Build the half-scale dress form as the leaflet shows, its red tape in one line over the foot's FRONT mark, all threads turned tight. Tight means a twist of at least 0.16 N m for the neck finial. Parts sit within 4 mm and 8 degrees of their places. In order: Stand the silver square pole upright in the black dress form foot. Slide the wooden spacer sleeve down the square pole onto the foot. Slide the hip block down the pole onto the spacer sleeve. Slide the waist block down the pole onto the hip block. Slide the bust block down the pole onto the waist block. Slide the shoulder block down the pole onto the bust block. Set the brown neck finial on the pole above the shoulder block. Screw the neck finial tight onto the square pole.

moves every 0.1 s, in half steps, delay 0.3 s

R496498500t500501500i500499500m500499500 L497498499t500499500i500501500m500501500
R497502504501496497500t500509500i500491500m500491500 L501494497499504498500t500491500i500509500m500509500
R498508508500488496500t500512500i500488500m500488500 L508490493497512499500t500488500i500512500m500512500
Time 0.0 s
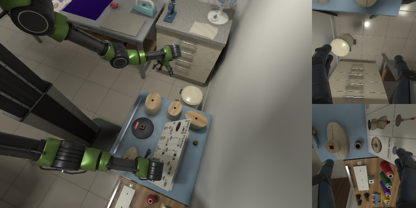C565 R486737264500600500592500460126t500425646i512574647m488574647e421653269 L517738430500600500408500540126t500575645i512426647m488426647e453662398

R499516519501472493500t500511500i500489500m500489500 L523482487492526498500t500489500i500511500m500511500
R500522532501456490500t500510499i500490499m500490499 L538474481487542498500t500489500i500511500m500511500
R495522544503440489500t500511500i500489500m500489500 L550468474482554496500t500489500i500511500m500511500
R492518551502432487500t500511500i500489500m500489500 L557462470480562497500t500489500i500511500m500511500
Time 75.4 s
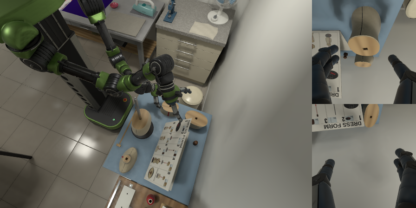C565 R536664325560580493530486594126t500427646i512572647m488572647e448679363 L520755377556576467551500586105t500561646i512440647m488439646e431730450

R437432384495522471500
R432466375494526469500
R428498373494530469500
R429534375492534470500
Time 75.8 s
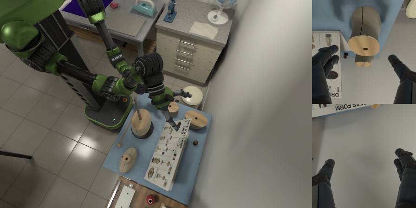C565 R528646309570570484537483591126t500427646i512572647m488572647e448673354 L520755377556576467551500586105t500561646i512440647m488439646e431730450

R433560382491538473500
R434582390492540477500
R433592398494542481500
R432600403495542482500
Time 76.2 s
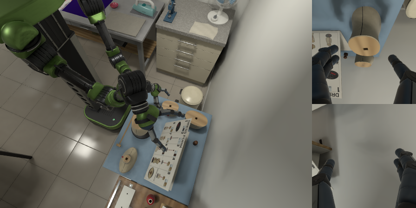C565 R517646287577556469549479584126t500427646i512572647m488572647e441680344 L520755377556576467551500586105t500561646i512440647m488439646e431730450

R430604409498544485500
R427608415500544488500
R427610419500544491500
R426612425501544493500
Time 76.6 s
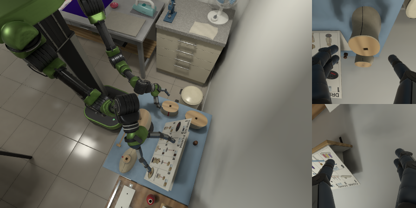C565 R506661269573545449565475571126t500427646i512572647m488572647e430695341 L520755377556576467551500586105t500561646i512440647m488439646e431729450

R425614428500544496500
R424610435501544497500
R428604442501542497500
R443582456501534497500
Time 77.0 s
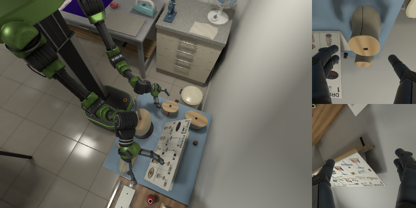C565 R493680254560542432580470553126t500427646i512572647m488572647e421706341 L520755377556576467551500586105t500561646i512440647m488439646e431729450

R458560471499524498500
R476532486
R488514495500506500500
hold
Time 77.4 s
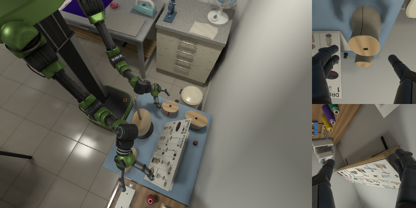C565 R481697244545541421589469533126t500427646i512572647m488572647e415712342 L520755377556576467551500586105t500561646i512440647m488439646e431729450

hold
hold
hold
R500496504
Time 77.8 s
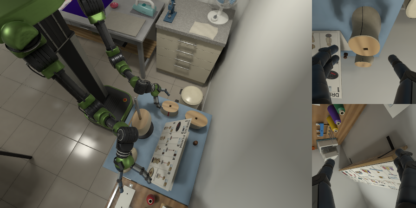C565 R479701242541541419590469530126t500427646i512572647m488572647e414713342 L520755377556576467551500586105t500561646i512440647m488439646e431729450

R501494506
hold
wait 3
L503508501
L510520497
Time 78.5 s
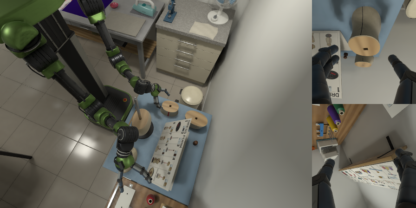C565 R480700243541541419590469530126t500427646i512572647m488572647e414713342 L520755377556576467551500586105t500561646i512440647m488439646e431729450

L518538492
L525552488
L529560486
L530560488t500497500i500504500m500505500
L523548492t500489500i500512500m500513500
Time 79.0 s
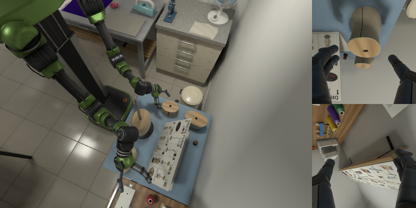C565 R480700243541541419590468530126t500427646i512572647m488572647e414713342 L522758376556576467551500586105t500561646i512440647m488439646e432729449

L516534496t500489500i500512500
L508518498t500489500i500512500m500512500
L504508500t500491500i500505500m500500501
Lt500500499i500501500m500502500
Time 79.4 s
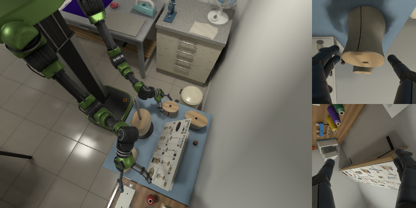C565 R480700243541541419590469530126t500427646i512572647m488572647e414713342 L527768373556576467551500586098t500558646i512444647m488444646e435727446

R499498503 Lt500490500i500507500m500509500
Lt500481499i500516499m500519499
Lt500472498i500522499m500523499
Lt500473497
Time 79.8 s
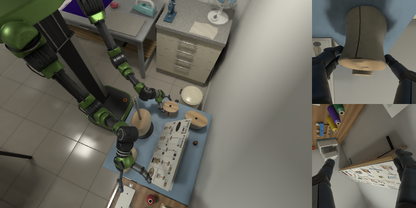C565 R479700243541541419590468530126t500427646i512572647m488572647e414713342 L528771373556576467551500586085t500551645i512451646m488448647e436726446

Lt500471496i500523498m500524498
L499494503
L498484501
L498464501
L498440497500502500500
L495414491500508500500
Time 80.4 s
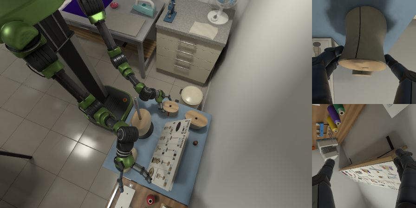C565 R480700243541541419590469530126t500427646i512572647m488572647e414713342 L528771373556576467551500586081t500550645i512453646m488450646e436726445

L491392480500516500500
L486376467499526498500
L482366455499534498500
L477360451499540498500
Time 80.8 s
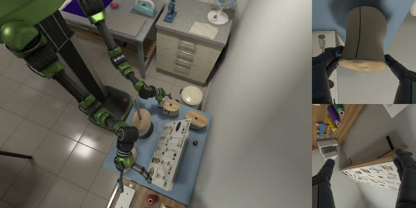C565 R480700243541541419590468530126t500427646i512572647m488572647e414713342 L527761371555577466553500585081t500550645i512453646m488450646e436726445

L476358449499544498500
L474356450499546498500
L472356451500546500500
L472354454500546500500
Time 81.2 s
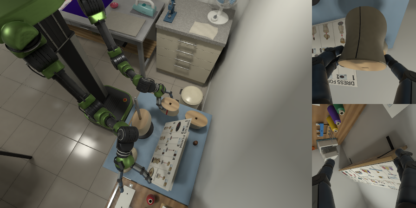C565 R480700243541541419590469530126t500427646i512572647m488572647e414713342 L524739363547576456569500573081t500550645i512453646m488450646e437724443

L469354458500546500500
L468352460497548499500
L467352461497548499500
L466352464498548501500
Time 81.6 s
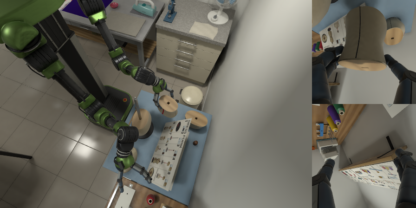C565 R480700243541541419590469530126t500427646i512572647m488572647e414713342 L519715355534577445585499552081t500550645i512453646m488450646e441719437

L465352467500548500500
L463352471500550500500
L461350471497550499500
L457352473497550499500
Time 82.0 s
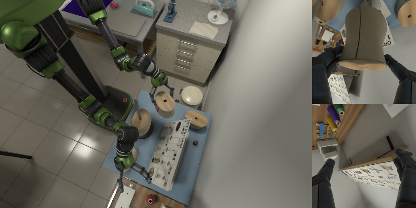C565 R480700243541541419590469530126t500427646i512572647m488572647e414713342 L514691347517576438596500526081t500550645i512453646m488450646e448709429

L452352476498550501500
L442360482500552500500
L429368485500556500500
L413390492500558500500
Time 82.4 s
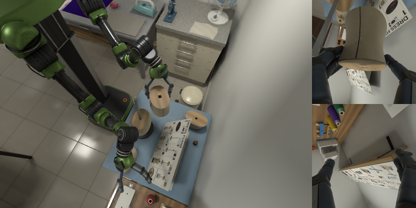C565 R480700243541541419590469530126t500427646i512572647m488572647e414713342 L507666342499576435600500498081t500550645i512453646m488450646e456694421

L399420500498558501500
L401450508498550501500
L420476513497538499500
L447492512497524499500
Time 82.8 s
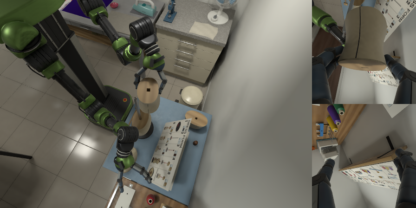C565 R480700243541541419590469530126t500427646i512572647m488572647e414713342 L494646339478577440594500466081t500550645i512453646m488450646e461677415

L471500510
hold
hold
hold
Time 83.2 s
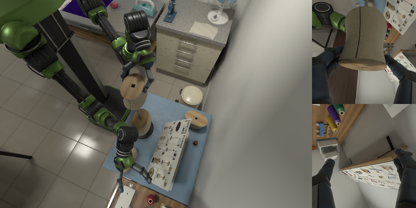C565 R479700243541541419590468530126t500427646i512572647m488572647e414713342 L481641340466576445585499447081t500550645i512453646m488450646e460675413

hold
hold
L498496505
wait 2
L498504505
L498512505501500502500
L498528505
L497540504499502503500
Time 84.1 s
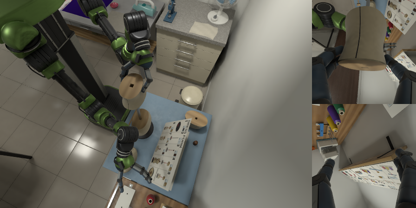C565 R480700243541541419590469530126t500427646i512572647m488572647e414713342 L480642341465576445584499446081t500550645i512453646m488450646e460675414

L497556504
L497568504
L499586503
L499600503
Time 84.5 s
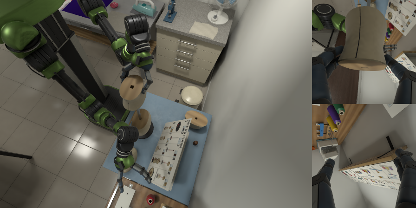C565 R480700243541541419590468530126t500427646i512572647m488572647e414713342 L480646341465576446584500446081t500550645i512453646m488450646e460678415

L499614503
L499622503
L499628503
L499632503
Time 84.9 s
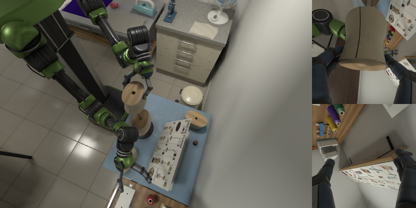C565 R480700243541541419590469530126t500427646i512572647m488572647e414713342 L480659340464576445584500445081t500550645i512453646m488450646e457689418

L499634503
L497634504
L497632504
L497628504
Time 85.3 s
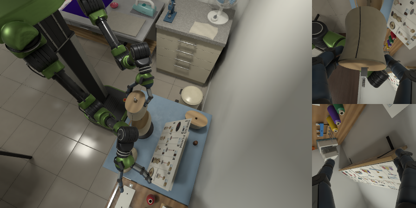C565 R480700243541541419590469530126t500427646i512572647m488572647e414713342 L480681340464576445584500445081t500549645i512453646m488450646e451704426

L497614504
L497596504
L498570505
L497548504t500479499i500517499m500518499
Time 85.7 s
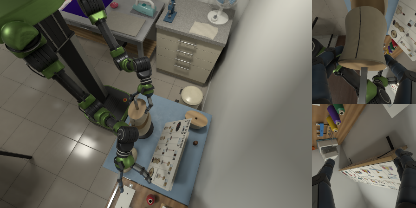C565 R480700243541541419590469530126t500427646i512572647m488572647e414713342 L480704340464576445584500445081t500549645i512453646m488450646e445715434

L497526504t500493500i500506500m500506500
L499512503t500501500i500499500m500499500
Lt500502500i500498500m500498500
Lt500503500i500497500m500497500
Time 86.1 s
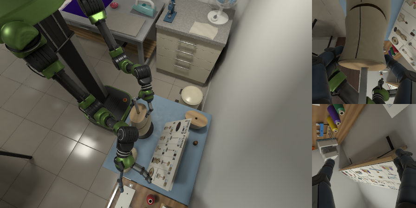C565 R480700243541541419590469530126t500427646i512572647m488572647e414713342 L480718340464576445584500445081t500550645i512453646m488450646e441721440

Lt500503500i500496500m500496500
Lt500505500i500494500m500495500
Lt500503500m500497500
L497498504
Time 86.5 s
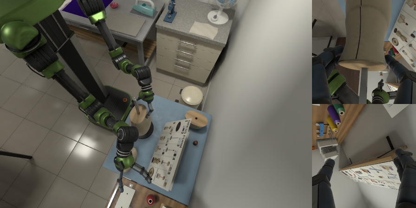C565 R479700243541541419590468530126t500427646i512572647m488572647e414713342 L480719340464576445584500445086t500553645i512451646m488448646e441721440

hold
hold
L502488508t500505500i500494500m500495500
L506474515
L516450528
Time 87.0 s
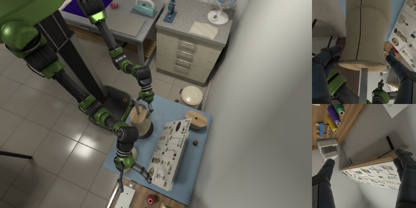C565 R480700243541541419590469530126t500427646i512572647m488572647e414713342 L480719340464576445584500445095t500556645i512445646m488444646e441721440

L524432539500498500500t500493500i500506500m500506500
L542426554502492499500t500487500i500512500m500513500
L558434566503486498500i500513500
L581454583503476498500t500495501i500504501m500503501
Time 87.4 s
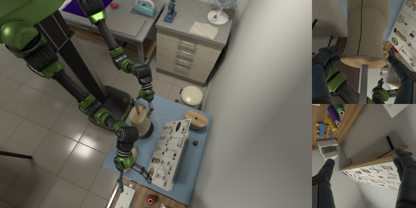C565 R480700243541541419590468530126t500427646i512572647m488572647e414713342 L481716342464576445584500445104t500561645i512440646m488440646e442721440

L599472594505468497500t500487500i500510500m500510500
L611488603507462496500t500496500i500503500m500503500
L615494607507458496500t500490499i500508499m500509499
L616496609507456496500t500505500i500498500m500498500
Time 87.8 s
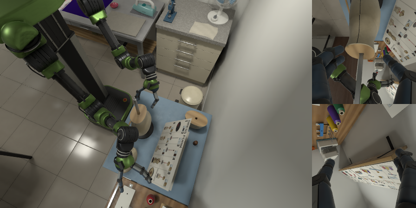C565 R480700243541541419590468530126t500427646i512572647m488572647e414713342 L491705352469576444587500451081t500549645i512451647m488451647e448718441

L616496612507456496500
L614496613509456495500
L615496614509456495500
L612496614509454495500
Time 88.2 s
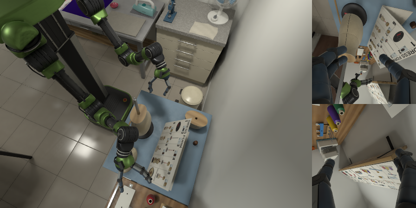C565 R480700243541541419590469530126t500427646i512572647m488572647e414713342 L510704369484579441596500473067t500541645i512457646m488457646e453718447

L611496616507454496500
L609496615506454494500
L607494616506456494500
L603496614508456493500
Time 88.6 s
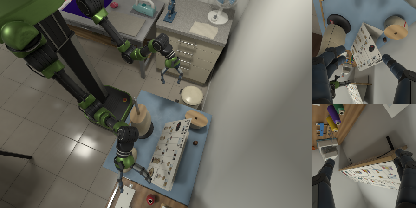C565 R480700243541541419590469530126t500427646i512572647m488572647e414713342 L531704387500582442600498498076t500547645i512454647m488454647e459717453

L595496607506460494500
L577496588506468494500
L554496564504476495500
L530498536
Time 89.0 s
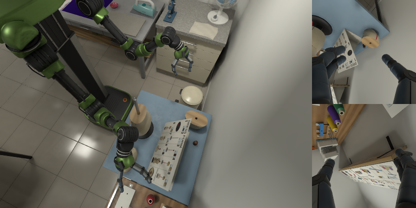C565 R480700243541541419590469530126t500427646i512572647m488572647e414713342 L550703406517583448597495524076t500547645i512454647m488454647e465715459

hold
hold
hold
hold
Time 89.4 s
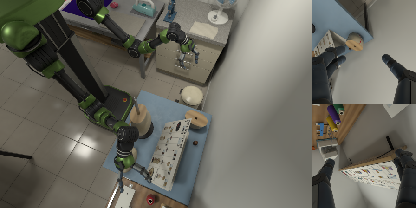C565 R480700243541541419590469530126t500427646i512572647m488572647e414713342 L561703419527584453592493539076t500547645i512454647m488454647e468713462

hold
hold
L497498499
hold
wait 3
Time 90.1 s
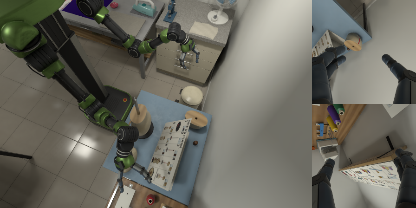C565 R480700243541541419590469530126t500427646i512572647m488572647e414713342 L562703419527584454592492540076t500547645i512454647m488454647e468713462

R498504501 L498504501
R498514501e502512499 L498514501e502514499
R497528502e502528499 L498528501e502528499
R497540504e503542498 L499542503e503542498
R499550503e502550499 L499552503e502550499
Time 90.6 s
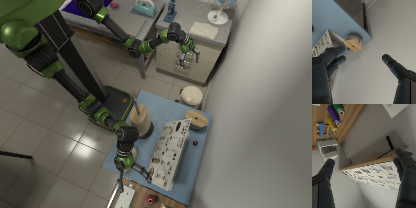C565 R480700243541541419590469530126t500427646i512572647m488572647e414713342 L562703419527584454592492540076t500547645i512454647m488454647e468713462

R499562503e501554502 L499564503e498556501
R498560501e500554500 L497562502e498556501
R498556501e500552500 L497556502e500554500
R498550501e502550499 L497552502e502552499
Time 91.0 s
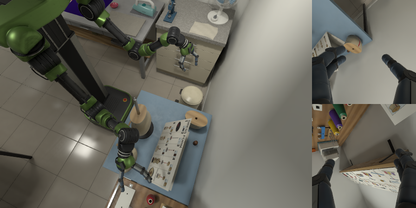C565 R480708243541541419590469530126t500427646i512572647m488572647e414719342 L562711419527584454592492539076t500547645i512454647m488454647e468719462

R498552501e502550499 L498552501e502552499
R499550503e502550499 L498550501e502550499
R499550503e502550499 L498552501e502550499
R497548504e502550499 L498548501e503550498
